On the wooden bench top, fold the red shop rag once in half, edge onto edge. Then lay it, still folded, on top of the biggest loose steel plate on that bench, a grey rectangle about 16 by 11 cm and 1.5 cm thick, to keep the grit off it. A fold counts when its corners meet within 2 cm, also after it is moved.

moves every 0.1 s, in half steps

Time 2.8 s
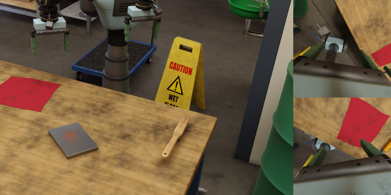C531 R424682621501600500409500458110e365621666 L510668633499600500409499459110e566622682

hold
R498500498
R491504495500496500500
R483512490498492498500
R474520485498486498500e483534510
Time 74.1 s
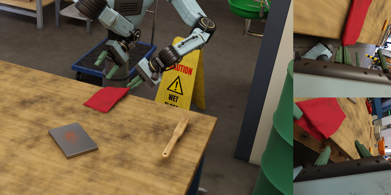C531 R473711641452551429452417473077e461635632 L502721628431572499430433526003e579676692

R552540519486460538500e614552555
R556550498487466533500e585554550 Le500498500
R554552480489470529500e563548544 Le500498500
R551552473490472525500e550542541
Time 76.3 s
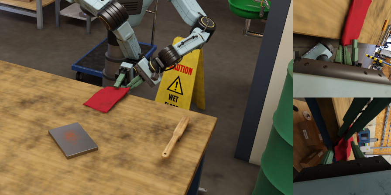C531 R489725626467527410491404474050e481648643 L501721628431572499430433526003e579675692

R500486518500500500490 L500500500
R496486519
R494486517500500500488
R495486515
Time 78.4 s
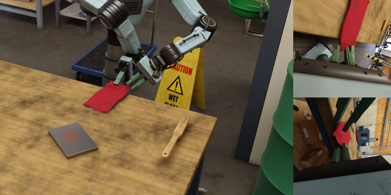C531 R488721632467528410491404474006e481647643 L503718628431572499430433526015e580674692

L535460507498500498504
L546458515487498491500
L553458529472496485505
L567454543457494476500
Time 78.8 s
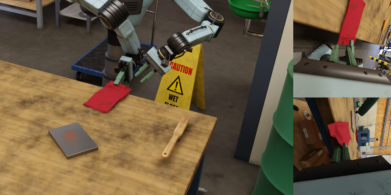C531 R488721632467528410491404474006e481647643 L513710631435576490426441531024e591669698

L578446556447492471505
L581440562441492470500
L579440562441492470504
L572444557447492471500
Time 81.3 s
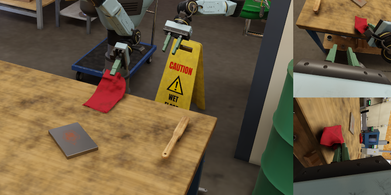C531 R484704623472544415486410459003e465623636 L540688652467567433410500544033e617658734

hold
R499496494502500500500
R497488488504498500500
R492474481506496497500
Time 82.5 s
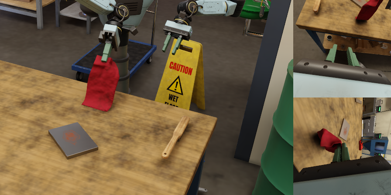C531 R477677600485558420489419443003e423609634 L540688652467567433410500544033e617658734

R481436436506482499500e405508516
R485444427504482500500e421504518
R490452421502480500500e435522511
R493468412498478498500e446532505
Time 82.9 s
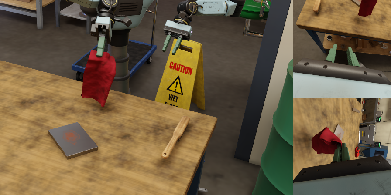C531 R474666584497561421497420439003e405612637 L541688652467567433410500544033e617658734

R494484406494474499500
R498494404492474499500
R502498405492474499500
R504502405492474499500
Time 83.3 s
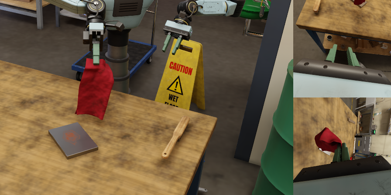C531 R473664564512556418507417444003e399618637 L541688652467567433410500544033e617658734

R504502403492474497500e501518492
R504502405492474497500e509518489
R505502407492474499500e513530485
R505506407494474499500
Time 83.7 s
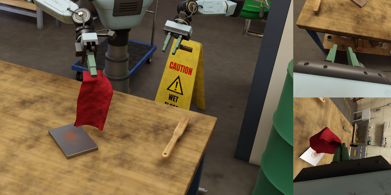C531 R474664543528551419515414451003e400623635 L540688652467567433410500544033e617657734

R505504407494474499500
R504502421492478499500
R505500435494482499500
R506500441496484498500
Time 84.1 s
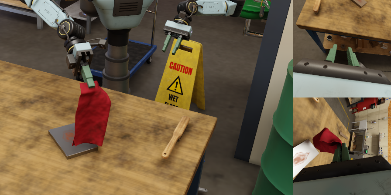C531 R474664526541547422521412458003e408627631 L540688652467567433410500544033e617657734

R506498441494484499500
R505500447494486499500
R502502462496490500500
R502502478496492500500
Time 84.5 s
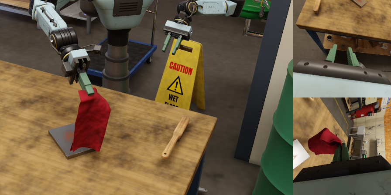C531 R474664517548544424523410462003e417637627 L540688652467567433410500544033e617657734

hold
hold
R500500500
hold
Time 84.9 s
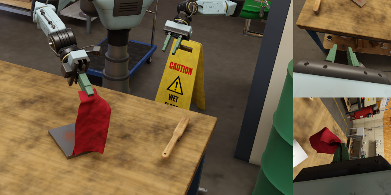C531 R474664516549543425524410463003e419639627 L540688652467567433410500544033e617657734

hold
hold
hold
hold
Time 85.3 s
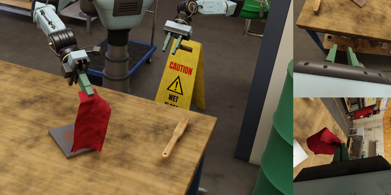C531 R474664516549544425524410463003e419639627 L540688652467567433410500544033e617657734

hold
hold
hold
hold
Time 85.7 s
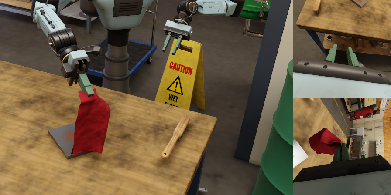C531 R474664516549544425524410463003e419639627 L540688652467567433410500544033e617657734

hold
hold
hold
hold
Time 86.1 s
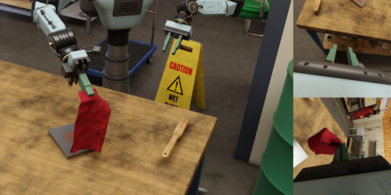C531 R474664516549544425524410463003e419639627 L540688652467567433410500544033e617657734

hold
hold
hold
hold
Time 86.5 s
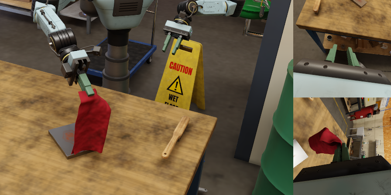C531 R474664516549544425524410463003e419639627 L540688652467567433410500544033e617657734

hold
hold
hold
R500508504502500502500
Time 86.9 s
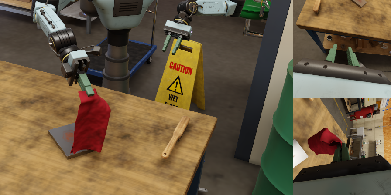C531 R474664516549544425524410463003e419639627 L540688652467567433410500544033e617657734

R499520508
R492534517504500504500
R483548528509500505500
R471552535509500505500
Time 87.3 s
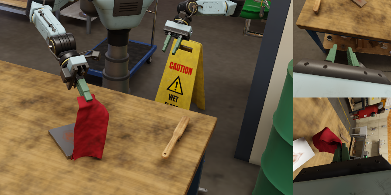C531 R472673520548549427526413459003e414639627 L540688652467567433410500544033e617657734

R464554538509500505500e451488513
R460556540511500507500e451490517
R458556540511500507500e453500515
R458556540511500505500e455504515
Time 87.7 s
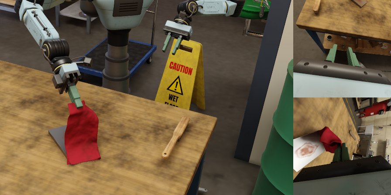C531 R463684529545555430530417453003e404638630 L541688652467567433410500544033e617658734

R460554540509498505500e459500516
R460554540509498507500
R460554540511500507500
R460554540511500505500
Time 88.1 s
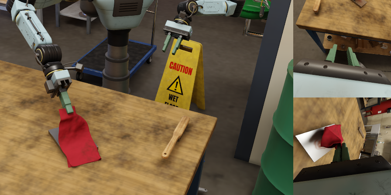C531 R455696537543562434534421448003e396638634 L540688652467567433410500544033e617658734

R460556540509500505500e462516520
R462552538509500505500e466520518
R467546533509500505500
R476534525507500505500
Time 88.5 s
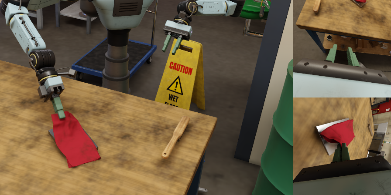C531 R447707545541567438537426444003e388642638 L540688652467567433410500544033e617658734

R485520516
R495508509502500502500
hold
hold
R500500498
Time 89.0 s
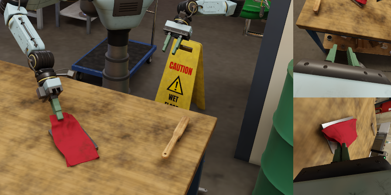C531 R446708546540568439537427443003e387642639 L540688652467567433410500544033e617658734

hold
hold
hold
R495510509
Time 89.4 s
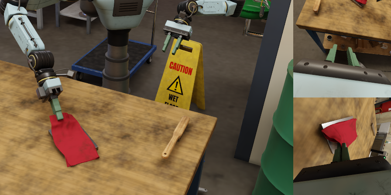C531 R446708546540568439537427443003e387642638 L540688652467567433410500544033e617658734

R491520515502500500500
R488530521502500502500
R490534521504500502500e487518509 Le500500500
R492534517504500502500
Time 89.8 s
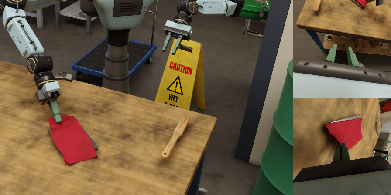C531 R444715550539570440538429441003e385645640 L540688652467567433410500544033e617658734

R495526511502500502500
R498514504
hold
hold
R498502500502500500512
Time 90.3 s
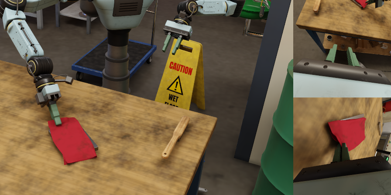C531 R443717551539570440538429441003e385646640 L540688652467567433410500544033e617658734

hold
R500500500
hold
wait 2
R500498502
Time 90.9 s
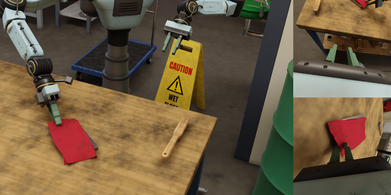C531 R443718551539571441538429440015e385646640 L540688652467567433410500544033e617658734

R495498509
R488498517
R483500526
R481500530
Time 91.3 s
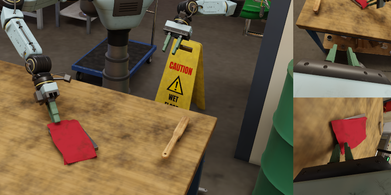C531 R441717555539571441538429441015e381646643 L540688652467567433410500544033e617658734

R481496530
R481488530500500500507
R481470530502500502500
R483450528504500504507
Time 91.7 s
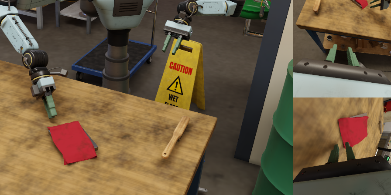C531 R436714561538571441539430440022e374645649 L540688652467567433410500544033e617658734

R485436526504500504500
R485436526504500504500
R488450519504500502500
R491470513
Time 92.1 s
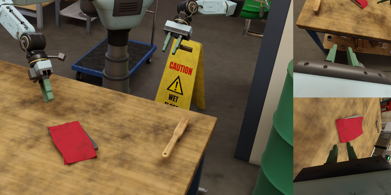C531 R433701567536574443540433438028e368643655 L540688652467567433410500544033e617658734

R496486504
R498496500502500500503
hold
hold
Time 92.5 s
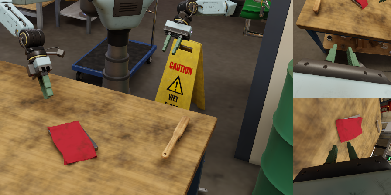C531 R433699567537574444540433437031e368643656 L540688652467567433410500544033e617658734

hold
hold
R503502488498498500500
R507502473496496498500
R513504450494494497500
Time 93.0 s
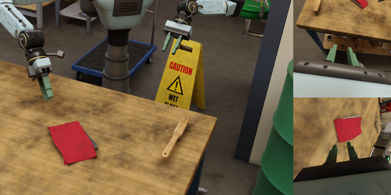C531 R433700564538573444541432439031e369643654 L540688652467567433410500544033e617658734

R517506428493492495500e544492455
R521506409491490493500e558500442
R522506401489490493500e566512441
R522506397489490493500
